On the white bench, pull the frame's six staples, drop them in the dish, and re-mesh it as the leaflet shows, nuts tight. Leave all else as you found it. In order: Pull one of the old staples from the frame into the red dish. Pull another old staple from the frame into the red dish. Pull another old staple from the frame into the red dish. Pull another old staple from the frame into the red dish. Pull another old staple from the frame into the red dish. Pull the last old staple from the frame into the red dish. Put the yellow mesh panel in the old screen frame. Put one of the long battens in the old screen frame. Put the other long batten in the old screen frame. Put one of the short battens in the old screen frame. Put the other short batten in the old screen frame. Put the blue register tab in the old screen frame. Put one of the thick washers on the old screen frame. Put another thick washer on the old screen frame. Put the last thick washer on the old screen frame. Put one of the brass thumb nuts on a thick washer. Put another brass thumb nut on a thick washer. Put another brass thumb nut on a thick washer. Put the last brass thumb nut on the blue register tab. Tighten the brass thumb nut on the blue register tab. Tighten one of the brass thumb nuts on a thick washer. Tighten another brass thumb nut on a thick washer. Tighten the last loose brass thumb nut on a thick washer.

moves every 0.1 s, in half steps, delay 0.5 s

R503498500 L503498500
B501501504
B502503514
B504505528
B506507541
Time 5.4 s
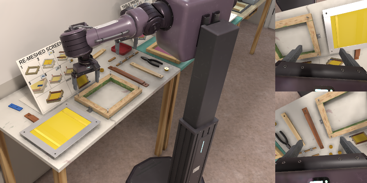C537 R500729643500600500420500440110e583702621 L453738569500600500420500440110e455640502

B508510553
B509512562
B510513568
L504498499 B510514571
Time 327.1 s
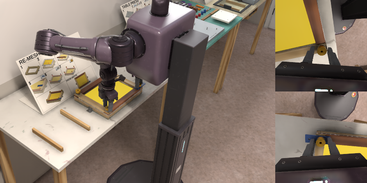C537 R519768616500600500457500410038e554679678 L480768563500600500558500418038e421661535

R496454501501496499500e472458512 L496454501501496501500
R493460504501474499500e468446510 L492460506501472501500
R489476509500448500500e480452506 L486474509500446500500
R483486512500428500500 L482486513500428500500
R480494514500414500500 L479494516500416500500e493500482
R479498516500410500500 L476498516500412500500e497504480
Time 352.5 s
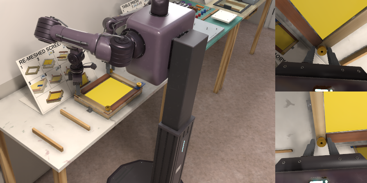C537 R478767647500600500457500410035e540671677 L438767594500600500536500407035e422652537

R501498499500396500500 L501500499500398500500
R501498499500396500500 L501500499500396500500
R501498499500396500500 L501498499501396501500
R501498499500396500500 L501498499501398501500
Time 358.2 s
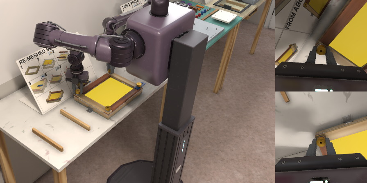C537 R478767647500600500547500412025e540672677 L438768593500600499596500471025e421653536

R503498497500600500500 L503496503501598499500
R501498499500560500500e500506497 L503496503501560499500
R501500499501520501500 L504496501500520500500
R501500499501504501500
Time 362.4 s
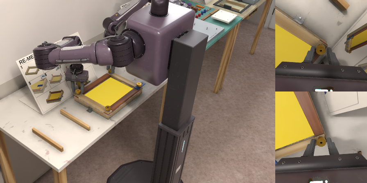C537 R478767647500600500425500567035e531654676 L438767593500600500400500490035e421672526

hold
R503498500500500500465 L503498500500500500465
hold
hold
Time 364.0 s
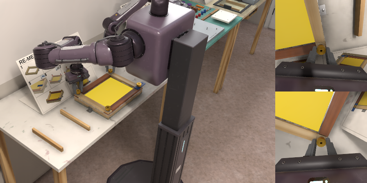C537 R478767647500600500407500536028e532656676 L438767593500600500410500456025e421670528

hold
hold
hold
R500498497
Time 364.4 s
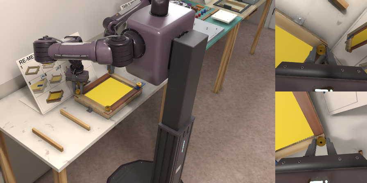C537 R478767647500600500453500588028e535661677 L438768593500600500403500525025e421666529

R499500496
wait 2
L499498499500540500500
L499498499500578500500e500478514
L499498499500590500500
L499498499500592500500
L499498499500592500500
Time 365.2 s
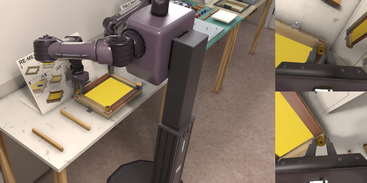C537 R478767647500600500457500590027e535661677 L438768593500600500404500529025e421666529

L497498500500592500500e502472516
L497498500501592501500
L499498501503594500500
L501498501501594499500
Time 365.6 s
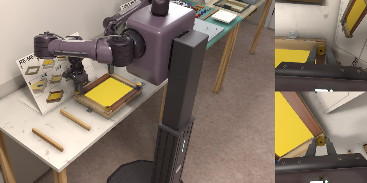C537 R478767647500600500457500590027e534661677 L438768593500600500433500575025e421662531

L501498501500586500500e506474523
L501498501500552500500
L503498500500520500500
L503498500
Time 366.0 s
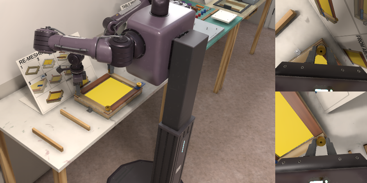C537 R478767647500600500457500590027e534661677 L438768593500600500496500600028e421657534

hold
R497500497500500500511 L503498500500500500511
hold
hold
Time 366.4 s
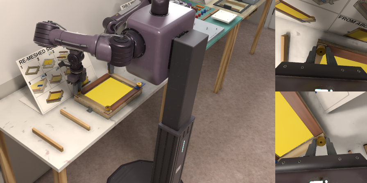C537 R478767647500600500457500590027e534660677 L438768593500600499544501590027e421653536

hold
hold
hold
R503494497 L503494497
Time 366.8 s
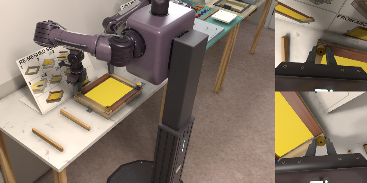C537 R478767647501600500457500590027e534660677 L438768593500600499545501589027e422653537

R504472499 L501474496
R510450501500500500522 L501452487500500500522
R535444509 L500444463
R564448518 L499446435
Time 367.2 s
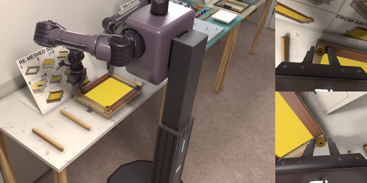C537 R477768647501600500457500590038e534660677 L438767594500600499545501589038e422653537

R577452522 L500452419
R581456523500500500500 L500458414e498486408
R579460525 L499460415e502498398
R575464523 L498462419500500500500
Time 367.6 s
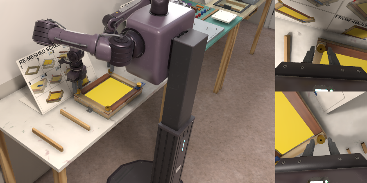C537 R479760648500600500457500590038e539656679 L438760592500600500545500589038e420648531

R561470518 L498470436
R544478512 L501480453
R524488507 L500488475
hold
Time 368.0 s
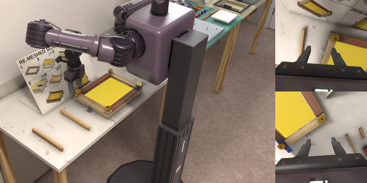C537 R496750653500600500457500590060e560652682 L438750574500600500545500589060e420644509

hold
hold
L503500497
hold
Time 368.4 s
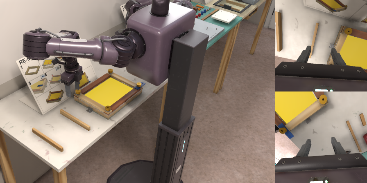C537 R508744657500600500457500590060e573651681 L437744561500600500545500589060e422643496

R504498499
R506498500 L501498496
hold
hold
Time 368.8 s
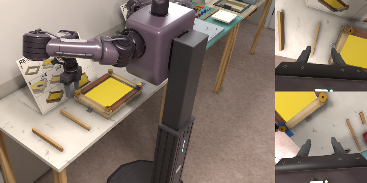C537 R508744657500600500457500590060e573651681 L437744561500600500545500589060e422643496

L501500499
hold
hold
hold
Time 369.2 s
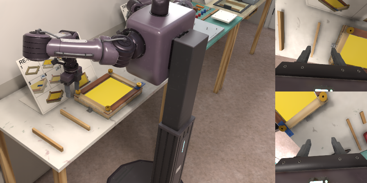C537 R509744657500600500457500590060e574651681 L437744561500600500545500589060e423643496

hold
hold
hold
hold
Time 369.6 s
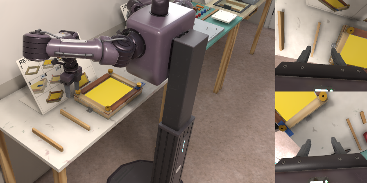C537 R509744657500600500457500590060e574651681 L437744561500600500545500589060e422643496

hold
hold
hold
hold
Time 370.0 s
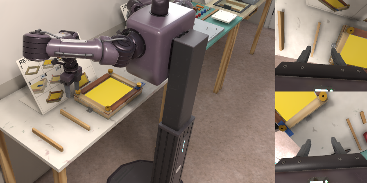C537 R509744657500600500457500590060e574651681 L437744561500600500545500589060e422643496

done
